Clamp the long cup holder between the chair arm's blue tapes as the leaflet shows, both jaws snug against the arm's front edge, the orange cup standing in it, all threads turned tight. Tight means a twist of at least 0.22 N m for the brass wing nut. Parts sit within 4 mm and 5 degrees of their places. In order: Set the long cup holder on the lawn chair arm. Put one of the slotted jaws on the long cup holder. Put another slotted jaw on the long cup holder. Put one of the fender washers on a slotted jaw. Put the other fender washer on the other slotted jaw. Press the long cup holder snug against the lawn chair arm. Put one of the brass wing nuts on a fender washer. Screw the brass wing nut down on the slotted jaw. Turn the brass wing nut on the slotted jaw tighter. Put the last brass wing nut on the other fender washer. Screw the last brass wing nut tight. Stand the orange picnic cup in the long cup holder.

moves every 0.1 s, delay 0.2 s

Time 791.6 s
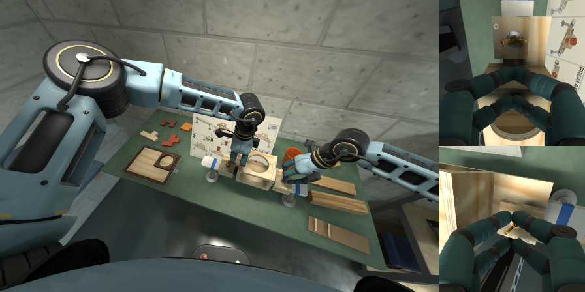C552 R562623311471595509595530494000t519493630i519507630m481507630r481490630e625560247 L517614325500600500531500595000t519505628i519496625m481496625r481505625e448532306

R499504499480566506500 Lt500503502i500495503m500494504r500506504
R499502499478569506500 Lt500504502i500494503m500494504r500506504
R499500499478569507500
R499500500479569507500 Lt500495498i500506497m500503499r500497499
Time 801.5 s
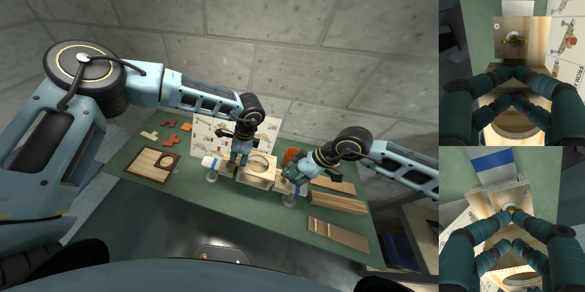C552 R562621311470595510449493414000t519493630i519507631m481507630r481491629e625559246 L517614325500600500531500595000t519508629i519493627m481493627r481507627e448532306

Lt500477486i500531478m500525481r500475481
Lt500471479i500538466m500533469r500467469
Lt500478486i500530476m500526478r500474478
Lt500484491i500522484m500519486r500481486
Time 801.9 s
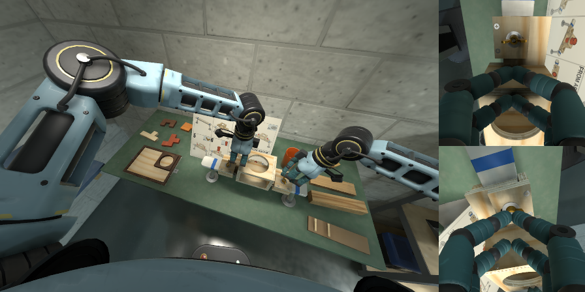C552 R562621311470595510449493414000t519493630i519507631m481507630r481491629e625559246 L517614325500600500531500595000t519505628i519496626m481495625r481505625e448532306

Lt500490495i500514491m500512493r500488493
Lt500497499i500506497m500504499r500496499
Lt500503502i500496502m500495504r500505504
Lt500504502i500495502m500494504r500506504
Li500495502
Lt500497499i500504499m500501500r500499500
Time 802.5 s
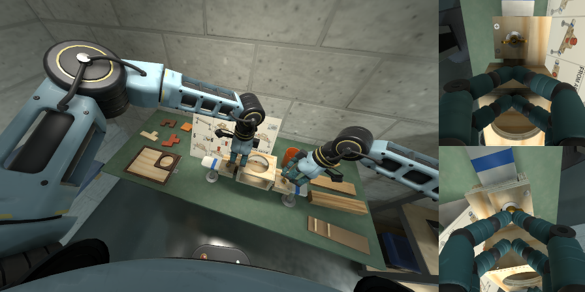C552 R562621311470595510449493414000t519493630i519507631m481507630r481491629e625559246 L517614325500600500531500595000t519507628i519494627m481494626r481506626e448532306

Lt500483491i500523486m500518488r500482488
Lt500472481i500537470m500531473r500469473
Lt500475482m500530473r500470473
Lt500481488i500526480m500523482r500477482
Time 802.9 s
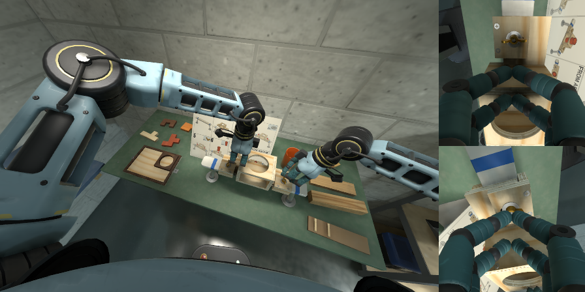C552 R562621311470595510449493414000t519493630i519507631m481507630r481491629e625559246 L517614325500600500531500595000t519506628i519494627m481494626r481506626e448532306

Lt500487493i500519488m500516490r500485490
Lt500494496i500510494m500508496r500492496
Lt500500501i500501499m500500501r500500501
Lt500504502i500494502m500493504r500506504
Lt500504502i500494503m500494504r500506504
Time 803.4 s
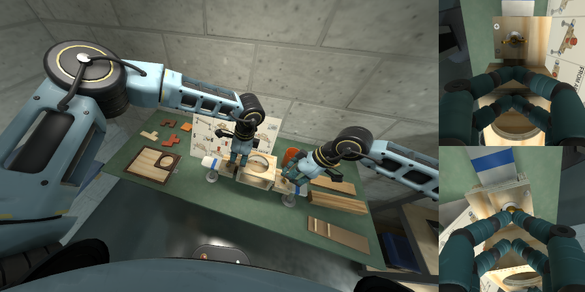C552 R562621311470595510449493414000t519493630i519507631m481507630r481491629e625559246 L517614325500600500531500595000t519506628i519495626m481495625r481506625e448532306

Li500496502
Lt500488493i500517490m500513492r500487492
Lt500475484i500534475m500527478r500472478
Lt500472479i500538467m500533469r500467469
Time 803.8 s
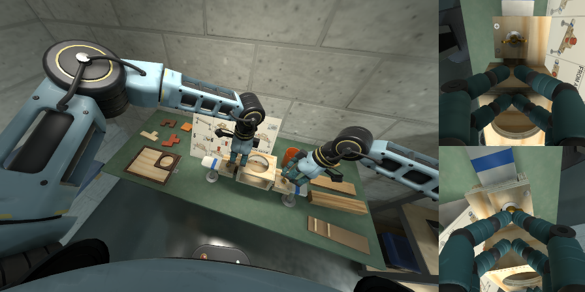C552 R562621311470595510449493414000t519493630i519507631m481507630r481491629e625559246 L518614325500600500531500595003t519510630i519490628m481493627r481508627e448532306

Lt500479487i500528479m500525480r500475480
Lt500485492i500521486m500518488r500482488
Lt500491496i500512493m500510495r500490495
Lt500498499i500504498m500502500r500498500
Lt500504502i500494503m500493504r500506504
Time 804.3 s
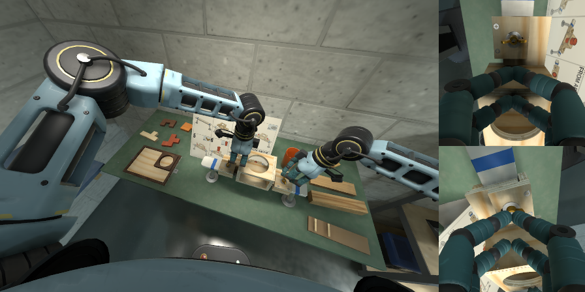C552 R562621311470595510449493414000t519493630i519507631m481507630r481491629e625559246 L517614325500600500531500595000t519505628i519496626m481495625r481505625e448532306

Li500494503m500494504r500506504
hold
Lt500494497i500508496m500505498r500495498
R500500501t500490501i500509500m500510501r500492502 L499500499t500480489i500527483m500521486r500479486
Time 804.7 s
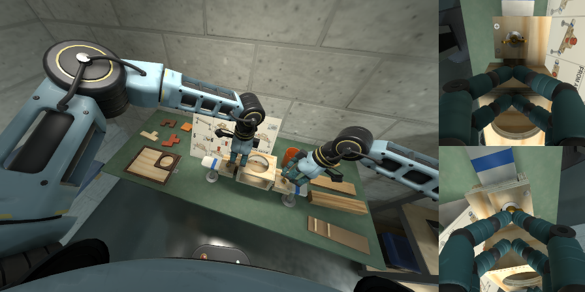C552 R562621311470595510449493414000t519493630i519507631m481507630r481491629e625559246 L517614325500600500531500595000t519509629i519492628m481493626r481507626e448532306

R505500508500500499500t500479501i500521500m500522501r500480502 L499492499t500471480i500539467m500533470r500467470
R510499515499501499500t500468501i500532501m500532501r500469502 L495484500t500477484i500532474m500529475r500471475
R513499520499502498500t500463500i500539500m500538500r500462501 L481483503t500483489i500525482m500521484r500479484
R513499521499503497500t500471500i500532500m500531500r500469500 L465490506t500489494i500517489m500514491r500486491
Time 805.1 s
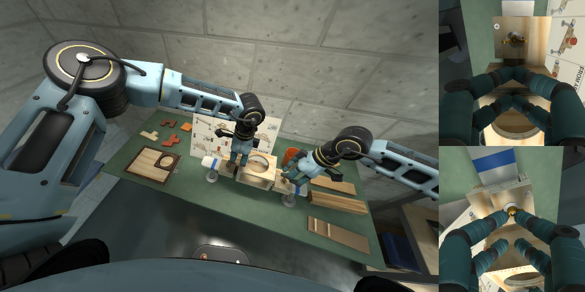C552 R563621312470595510449493414013t519484631i519514631m481514631r481485631e625559247 L517613325500600500531500595000t519505628i519496626m481495625r481505625e448532306

R513499522499503496500t500482499i500521499r500480499 L452498509t500495497i500508495m500506497r500494497
R513499523499504495500m500510499 L446503510t500501501i500499500m500498502r500502502
R514500522499504495500 L445505511t500504502i500494502m500494504r500506504
R514500522499505495500 L448505510t500504502
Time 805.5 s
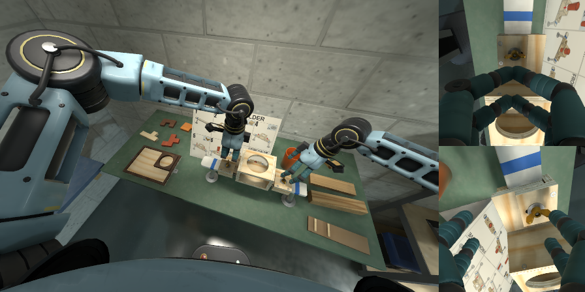C552 R567621320473596508446492416088t519447632i519551632m481551632r481449632e623560251 L508609327500600500531500595000t519506628i519495626m481495625r481506625e438529305

R514501521499505495500 L456504508
R514501522499505494500 L466503506t500488493i500517490m500518490r500482490
R514502522498505494500 L480502503t500475484i500534476m500534475r500466475
R514502522498505494500 Lt500471480i500538468m500538467r500462467
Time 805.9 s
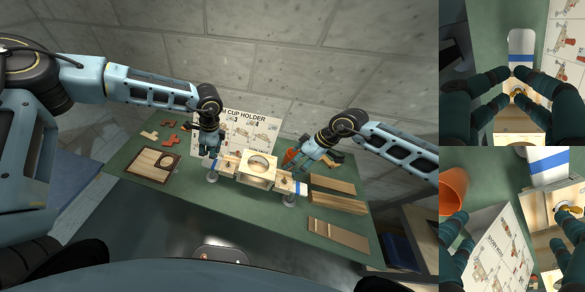C552 R573621328479598508441494419094t519445631i519555631m481555631r481445631e621561257 L490611330500600500531500595003t519510630i519490628m481490629r481511629e423529303

R514503522498506495500 Lt500477485i500531475m500531474r500469474
R515504521498506494500 Lt500483489i500524483m500524482r500476482
R514505521498505494500e487499521 Lt500488494i500516490m500516489r500483489
R514506520498505494500 Lt500494498i500508496m500508496r500492496
